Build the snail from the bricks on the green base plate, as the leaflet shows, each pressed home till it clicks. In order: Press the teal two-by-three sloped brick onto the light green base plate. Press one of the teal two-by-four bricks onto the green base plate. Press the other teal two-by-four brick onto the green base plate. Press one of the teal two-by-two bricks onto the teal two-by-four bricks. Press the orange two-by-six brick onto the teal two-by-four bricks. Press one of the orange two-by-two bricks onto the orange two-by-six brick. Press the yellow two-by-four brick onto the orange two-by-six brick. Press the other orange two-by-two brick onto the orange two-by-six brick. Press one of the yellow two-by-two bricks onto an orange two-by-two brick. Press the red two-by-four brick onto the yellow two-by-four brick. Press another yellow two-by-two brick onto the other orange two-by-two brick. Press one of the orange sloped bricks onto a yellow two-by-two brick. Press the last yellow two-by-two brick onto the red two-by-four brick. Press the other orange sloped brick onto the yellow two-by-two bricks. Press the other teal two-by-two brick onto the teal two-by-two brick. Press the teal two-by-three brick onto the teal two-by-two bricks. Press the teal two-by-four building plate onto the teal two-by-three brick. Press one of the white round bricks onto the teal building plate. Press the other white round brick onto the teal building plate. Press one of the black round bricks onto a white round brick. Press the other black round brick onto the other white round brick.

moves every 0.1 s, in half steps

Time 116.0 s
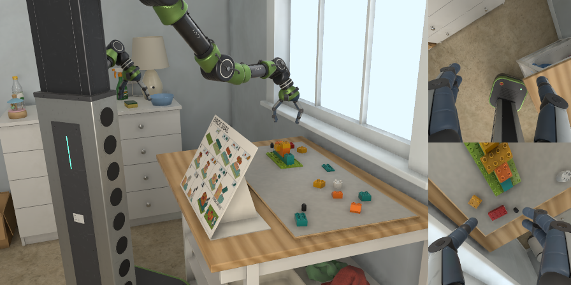C518 R579619701492600500401492515077t500453645i512547646m488547646e503551643 L403595739500598521596506473126t500575645i512426647m488426647e361574656

R515486577502424496500
R509490552502448496500
R505494527503472499500
R500496509503488499500
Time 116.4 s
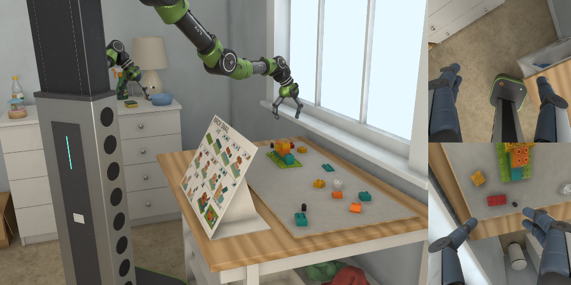C518 R581617710494600499401494485077t500452645i512547646m488547646e506546648 L403595739500598521596506473126t500575645i512426647m488426647e361574656

hold
hold
R498498499
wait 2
R498502499 L498502499
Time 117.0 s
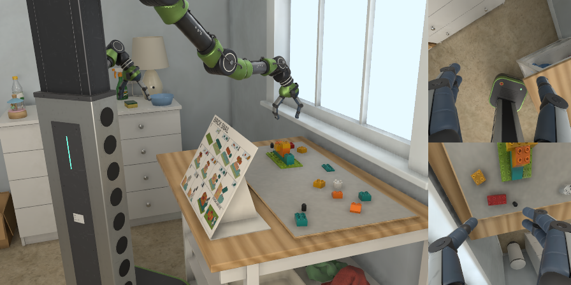C518 R581618710494600499401494484077t500452645i512547646m488547646e506546648 L403595739500598521596506473126t500575645i512426647m488426647e361574656

R497512497e501512503 L498514499e501514503
R497528497e501530503 L498530499e501532503
R497548497e501544503 L496550498e501548503
R498562499e505548504 L498562499e501554498
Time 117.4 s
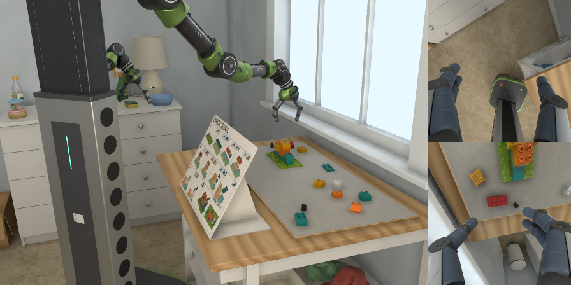C518 R580622710494600499401494484077t500452645i512547646m488547646e505550648 L403599739500598521596506473126t500575645i512426647m488426647e361578656

R498564499e505548504 L498564499e499554497
R498556499e503548503 L499558497e500554500
R498548499e501550503 L499550497e501552503
R498548499e501550503 L499550497e501554503
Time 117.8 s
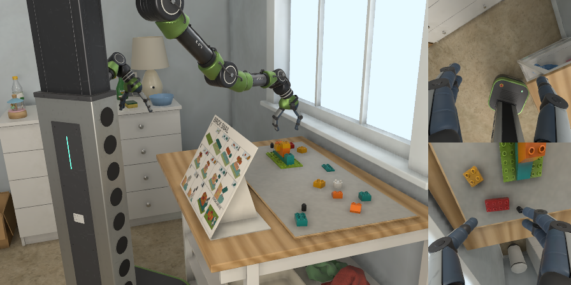C518 R581632710494600499401494484077t500452645i512547646m488547646e506559648 L403609739500598521596506473126t500575645i512426647m488426647e361587656

R499550497e501552503 L498552499e501554503
R499550497e501552503 L498552499e502554505
R499542497e500554500 L498544499e503554508
R498528499e500542500 L498528499e503542508
